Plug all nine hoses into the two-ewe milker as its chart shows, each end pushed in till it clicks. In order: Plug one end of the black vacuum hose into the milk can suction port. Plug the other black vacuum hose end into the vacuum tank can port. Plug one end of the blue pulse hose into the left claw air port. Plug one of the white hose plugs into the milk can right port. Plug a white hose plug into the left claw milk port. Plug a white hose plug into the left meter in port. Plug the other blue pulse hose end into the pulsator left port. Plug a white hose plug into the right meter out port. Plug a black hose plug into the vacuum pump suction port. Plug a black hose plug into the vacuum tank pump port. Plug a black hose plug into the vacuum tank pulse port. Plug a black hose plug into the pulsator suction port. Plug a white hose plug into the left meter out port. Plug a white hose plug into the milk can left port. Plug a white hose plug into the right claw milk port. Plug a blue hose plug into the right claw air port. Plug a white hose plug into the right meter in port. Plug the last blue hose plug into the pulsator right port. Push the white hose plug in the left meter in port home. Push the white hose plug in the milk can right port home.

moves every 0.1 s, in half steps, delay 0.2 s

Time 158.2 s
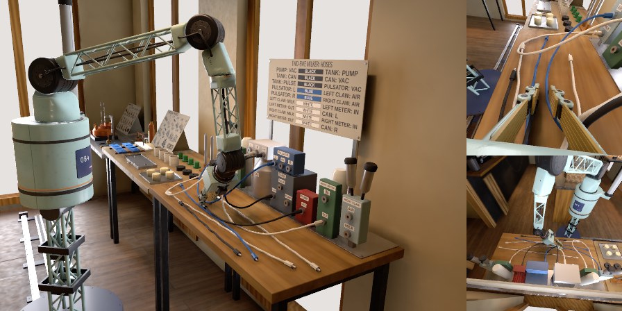C514 R475658662469571563590500544028e476483614

hold
hold
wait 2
R499480504
R494460503
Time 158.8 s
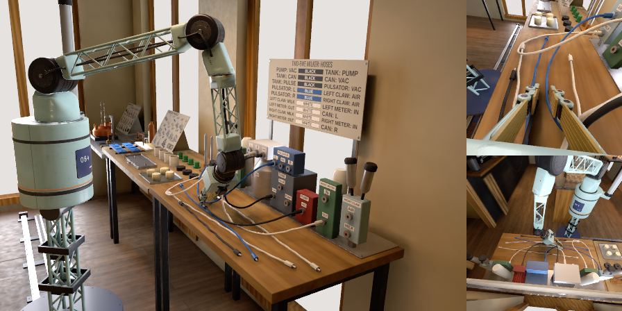C514 R475659662469571563590500544028e476483614

R489454483
R486460460
R484466448
R484472450
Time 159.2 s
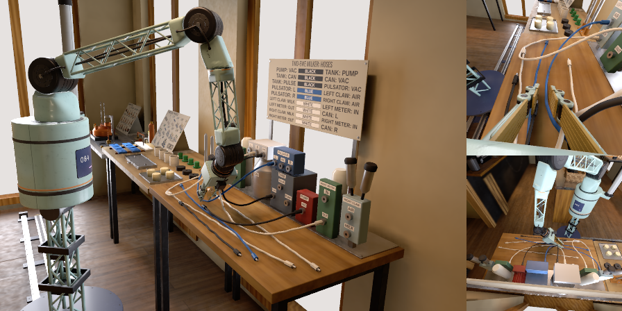C514 R474651660470572563590500543028e473474611

R488480461
R492488475
R496494488
hold
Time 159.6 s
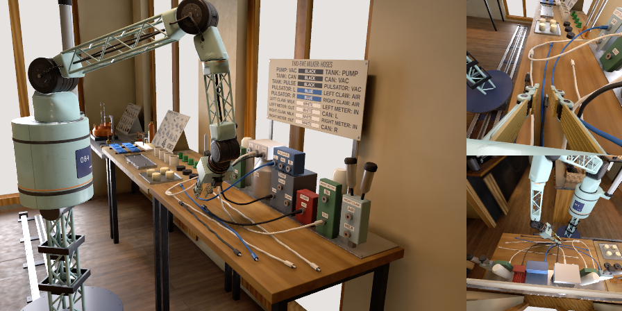C514 R471645650470571564590499543028e470470604

hold
R500500500500498500500
hold
R502502500
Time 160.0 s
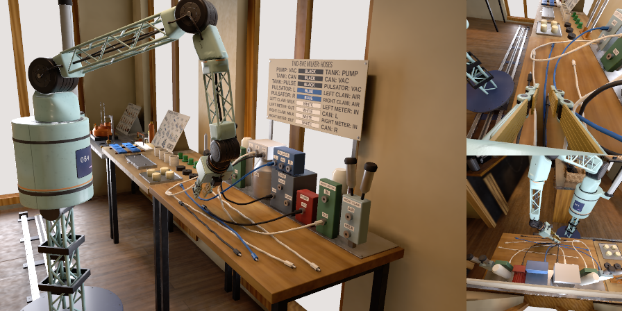C514 R470645649469571563590500544028e470470604

R514516498500504500500
R525532494500508500500
R524542498500508500500
R515542506500506500500
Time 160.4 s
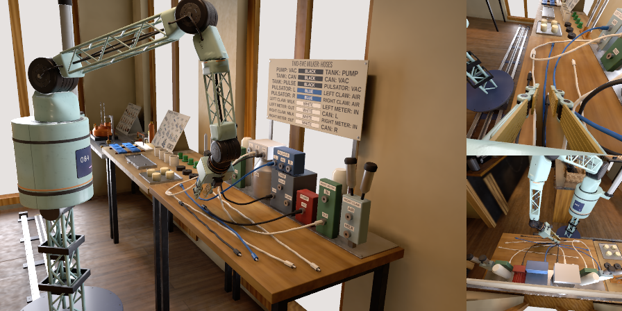C514 R472647649470571564590500543028e471474603

R504532514
R500522514500504498497
R503510510500506498500
R511504506500510498496
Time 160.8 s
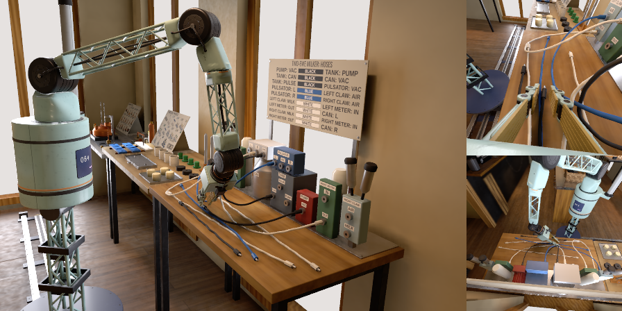C514 R475655650471570565592501540028e473481603

R515500506500510498500
R515500506500510498500
R513500506500510500500
R511500504500508500500
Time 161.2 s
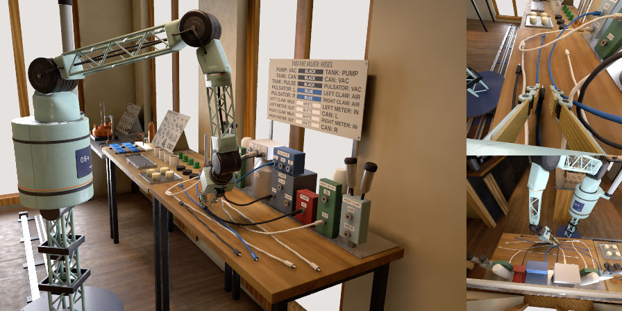C514 R477656652476571566594500534024e473481603

R507508503500504500497
R502516502
R500514500
hold
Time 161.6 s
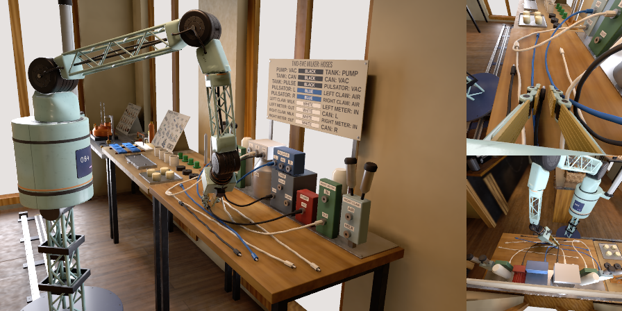C514 R479657653479571567595501530021e473482603

hold
hold
hold
R500500500500500498479
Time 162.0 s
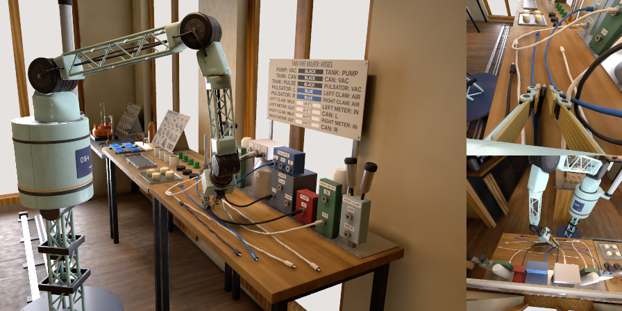C514 R479658653479571568596500530021e473483603

hold
hold
hold
hold
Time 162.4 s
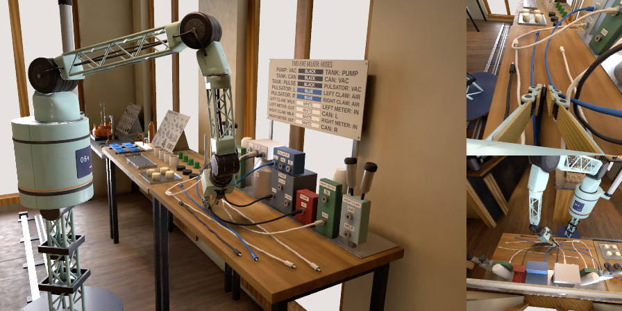C514 R479658653480571567596499530014e473483603

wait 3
R503478491500502500500
R503454483500504502500
R503432467500514500500
R503424455500524500500
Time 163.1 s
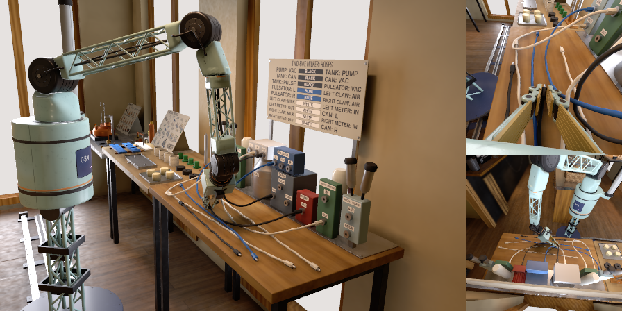C514 R479655652480571568596500528014e472478601

R500422447502530502500
R500428447502532502500
R504432447502534502500
R508434444502534502500
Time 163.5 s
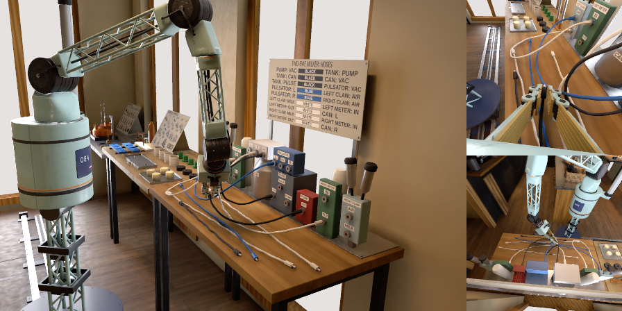C514 R480639642494572570600500509014e461461590

R525442439502534500500
R545452434502532500500
R563462434502532502500
R575470438500532500500
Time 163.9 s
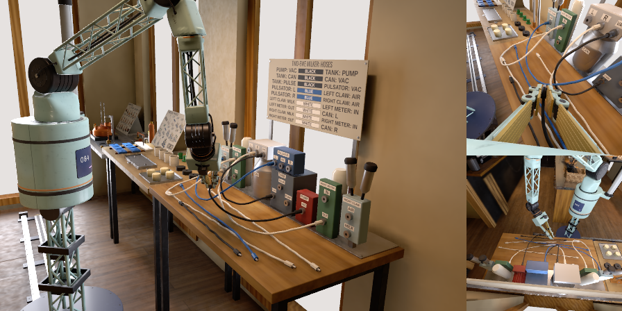C514 R483625629513571569598499482014e450449581

R585480446500532498500
R592490455499534496500
R598504467501536496500
R600514479499538496500
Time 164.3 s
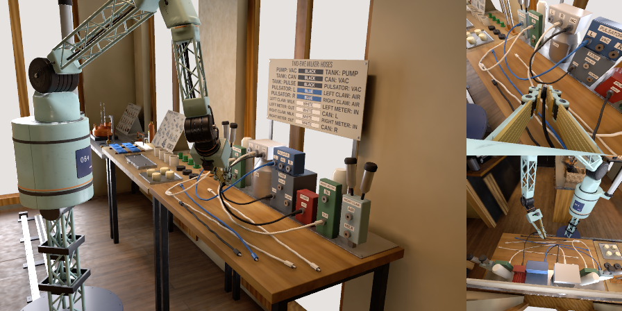C514 R500619616527571565592502461014e447447578

R596528495499540494500
R591542510497540494500
R585554523495540495500
R575560537495540497500
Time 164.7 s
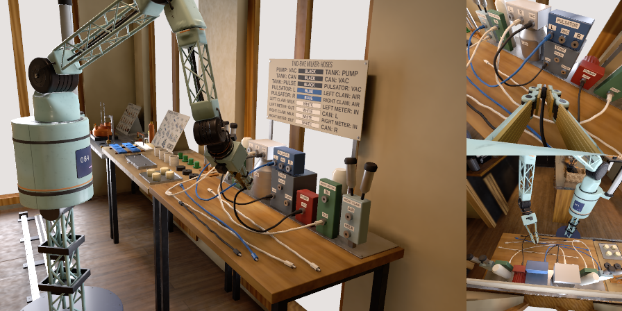C514 R521624612543570557579502438014e453454582

R564564545495538497500
R552564549496534499500
R543554546496526499500
R536542539496518499500
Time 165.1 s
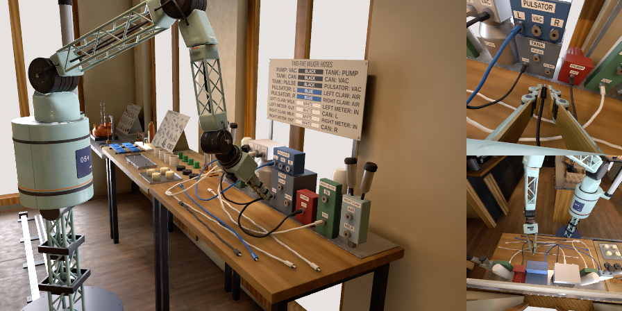C514 R537637620557570544560502420013e464464595

R531528528496510501500
R523518519
R512508510
hold
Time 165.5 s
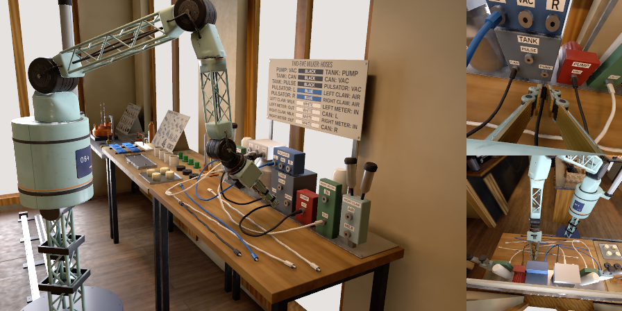C514 R545645627561571536551500414013e470470604

hold
hold
R512496512501502496500
R524494523505502491500
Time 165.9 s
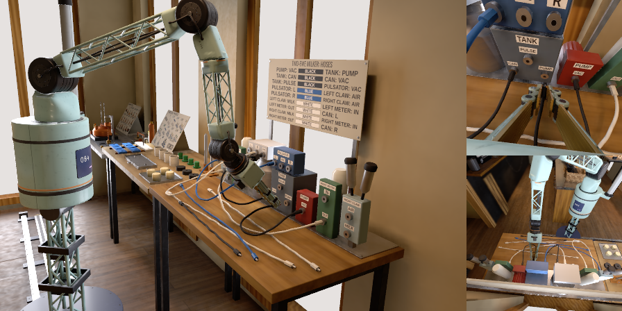C514 R546645628561571536551500414013e470470605

R525500520
R518504509
R513504506
R513506508
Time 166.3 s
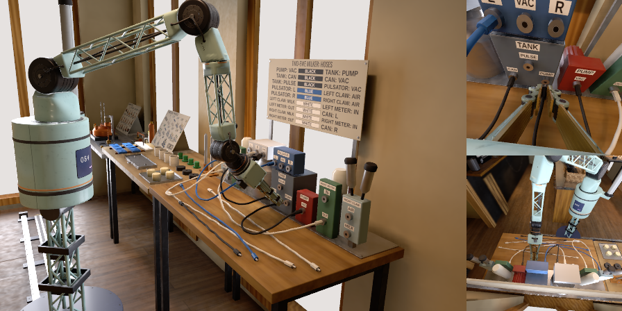C514 R550645632564568536550500413013e472472608

R511504508
R509500507
R509498505
hold
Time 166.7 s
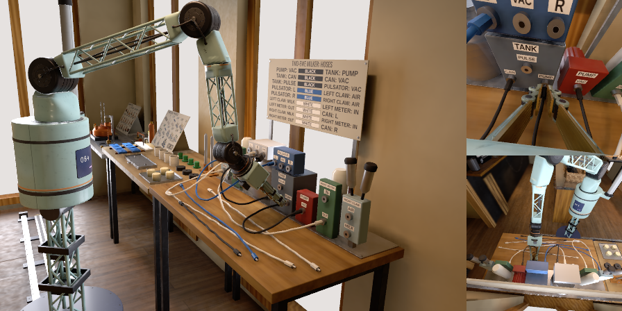C514 R552646633564568536550500413013e472473609

hold
hold
R509498505
R513498508
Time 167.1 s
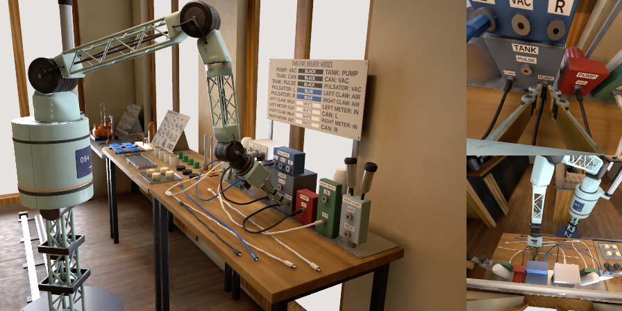C514 R553646633564568536550500413013e472473610

R520500511
R524500512
R520500511
hold
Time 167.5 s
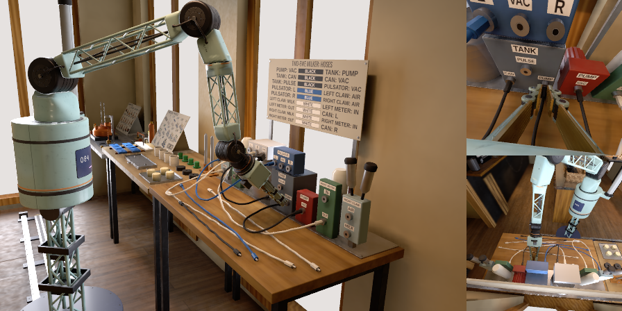C514 R554646634563569536550500413014e473473611

R507498503
R500498498
hold
hold
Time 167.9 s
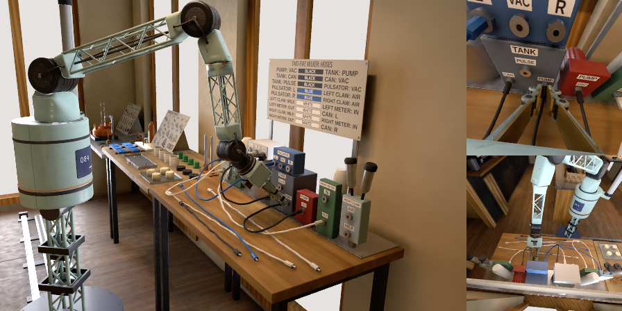C514 R554646634563569536550499413013e473473611

R500498502
hold
hold
R500498500502500500514
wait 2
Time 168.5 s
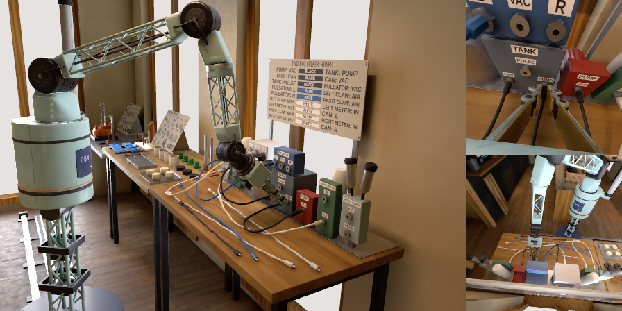C514 R554646634564568536550500413013e473474610

hold
hold
hold
R489494494
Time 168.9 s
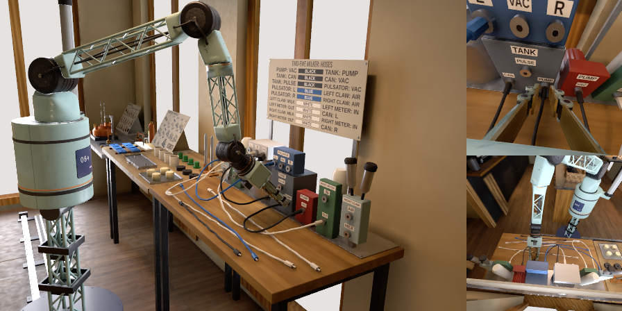C514 R554646634564568537550500413028e473474610

R471482484
R458468466500504500500
R457460446500512500500
R468456426500520500500
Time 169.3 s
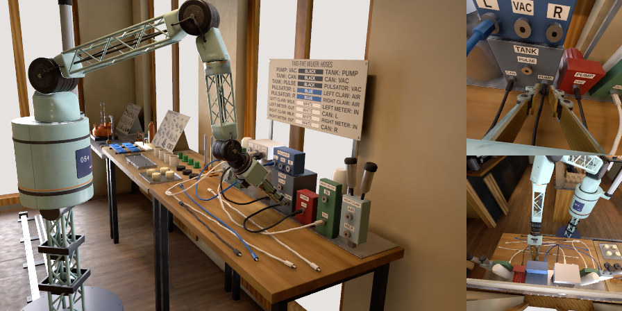C514 R549642630565568535548500412028e470469607

R480456412500528502500
R485462405500534502500
R483468403498536502500
R479476406498538502500
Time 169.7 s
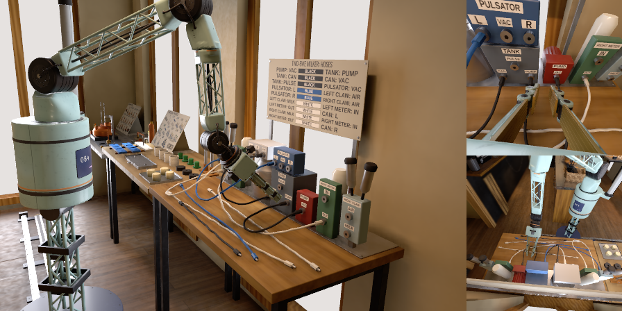C514 R543632612570568522530500405028e464459600

R474486411498538502500
R471494417496540503500
R466502426496540503500
R466508434496540503500
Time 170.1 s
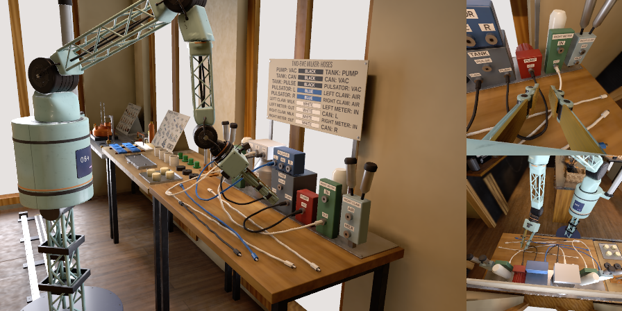C514 R538629592573569503503501400028e460454596

R464514439496540503500
R466516449498540502500
R465518455498540502500
R466518461496540503500
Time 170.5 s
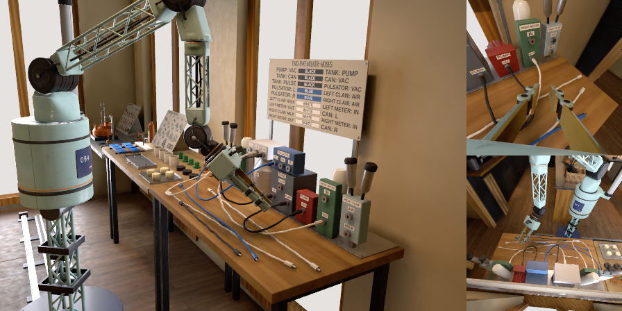C514 R530631579570570484476502403028e460455597

R469520466496540503500
R469520468496542503500
R469518470496542503500
R470518474496540503500
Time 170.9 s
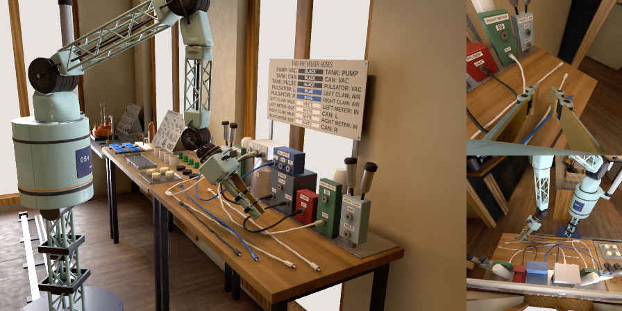C514 R522635571562570466450502413028e464458602

R472520476496540503500
R472518478496540503500
R475516482496540503500
R477514483496536503500
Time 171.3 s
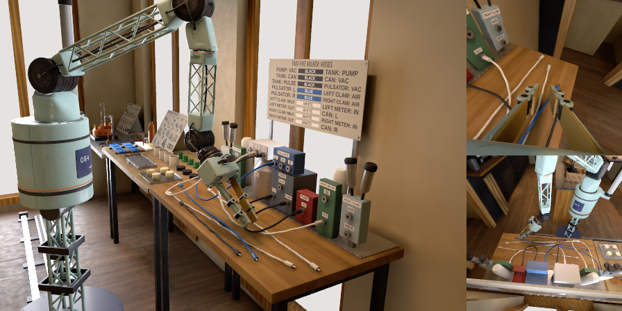C514 R516639565550571450429501430028e467461609

R482514489498530502500
R486510490498524502500
R489506494498518502500
R493504497498512502500
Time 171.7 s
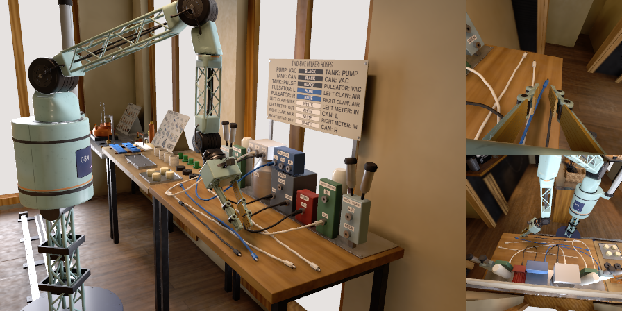C514 R512642562538571440415501447028e470464614

hold
hold
R495516491
R487532480500502500500
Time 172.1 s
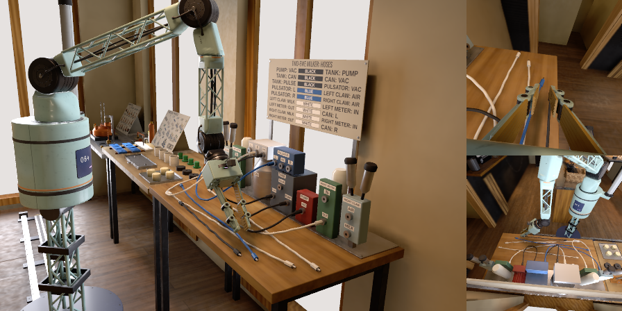C514 R511642562534571438413500451028e471465616

R484544472
R482548474500502498500
R488546477
R498540484
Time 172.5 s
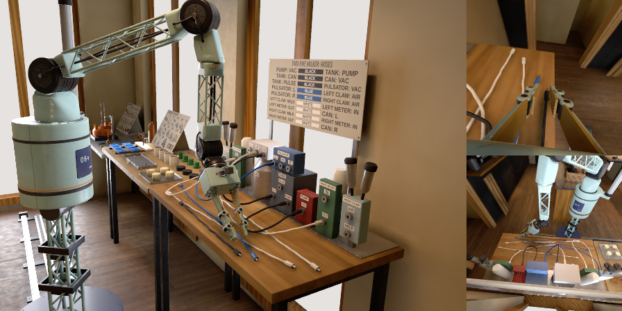C514 R507651557533571438412500453028e473473611

R500530490500500500500
R501522496
R502512498
hold
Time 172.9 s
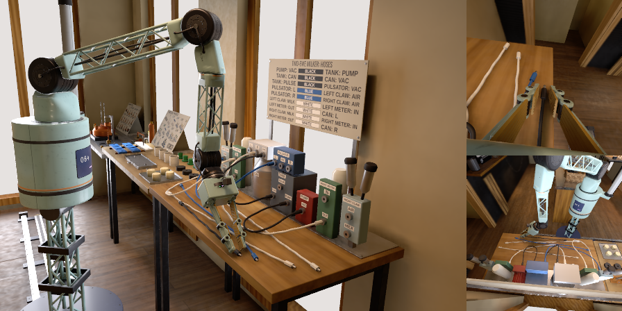C514 R507658554533571437412500453028e474480608

hold
R500500500500500500472
hold
hold
hold
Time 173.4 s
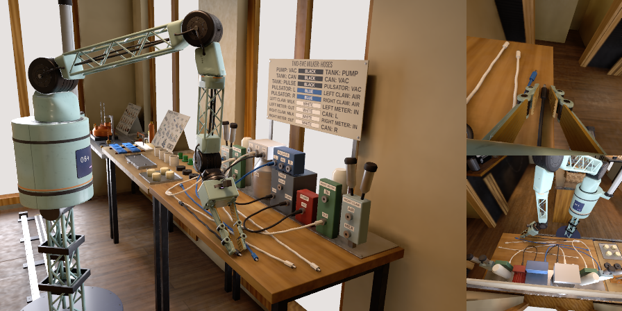C514 R507659554533570437412500453020e474481608

hold
hold
R497476507500498500500
R498454514500496500500
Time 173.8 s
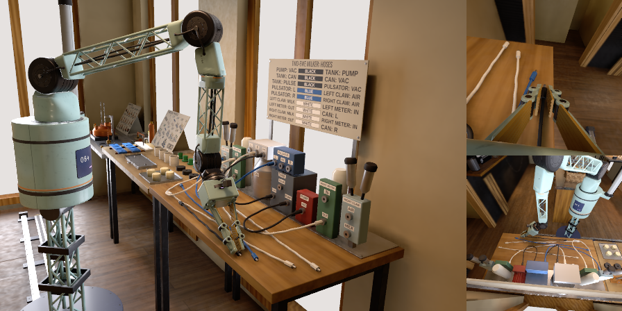C514 R507659554533570437412500453014e474481608

R504444524502484498500
R514450528504472497500
R521456529505466495500
R525460529505464495500
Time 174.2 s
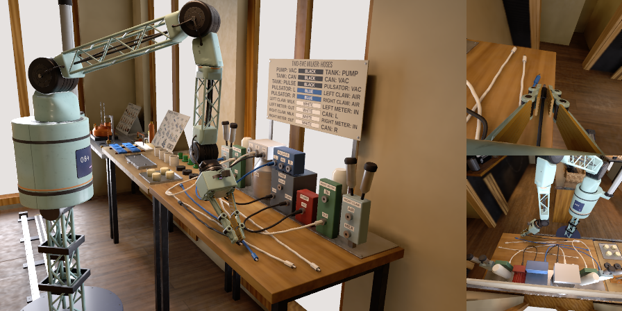C514 R508648558541570442418501443014e471470608

R527462530507464495500
R527460530509464495500
R527458532509462495500
R529456532509460495500
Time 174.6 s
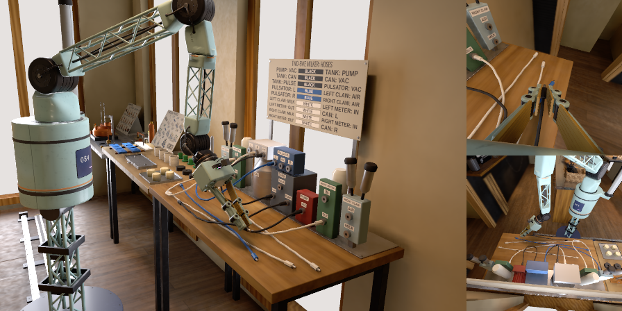C514 R514639565556571456434505425014e465461603

R530456536511460494500
R530456538511462494500
R531460542511462494500
R531462546514460496500
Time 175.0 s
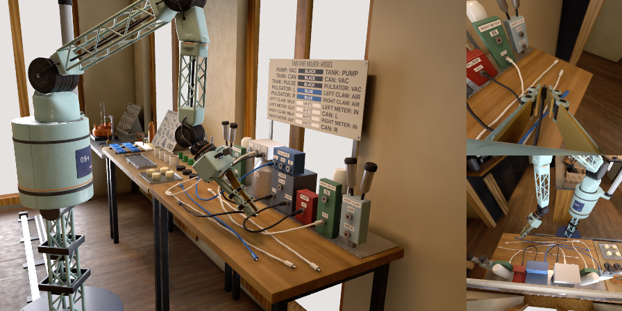C514 R520629573567570476456511411014e458452596

R530466550514460496500
R529468554512460496500
R529474558512462498500
R526480563514462498500
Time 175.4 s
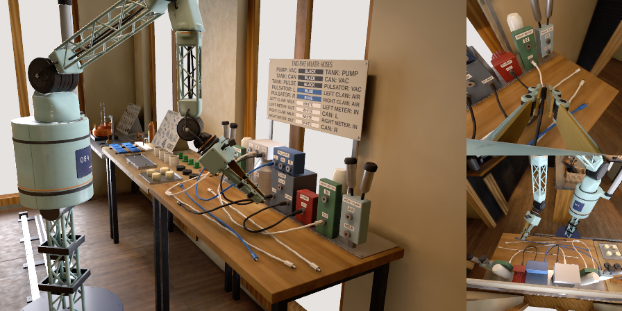C514 R527621585572570499482517403014e453445592

R523490571512460498500
R522496576512460498500
R518502580512462500500
R517510582510462502500
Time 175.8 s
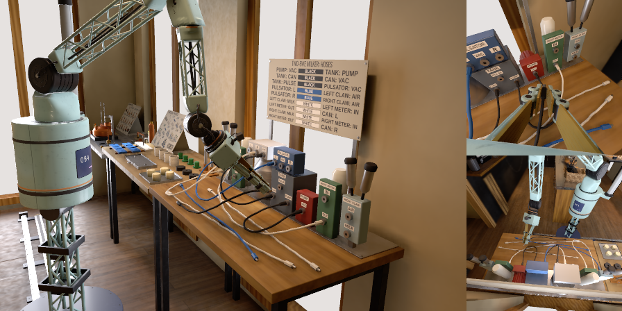C514 R533618600569569523508524403014e452445591

R513518587510462502500
R512524591510464500500
R512528589510466500500
R511534587508468501500
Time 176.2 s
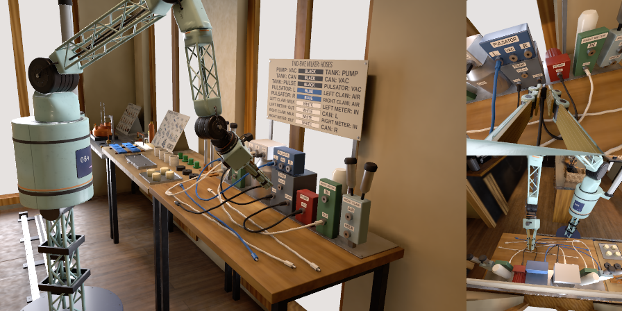C514 R536621619559568544532530410014e457450594

R515538571506476501500
R516540552504488501500
R515534532502496500500
R511526519
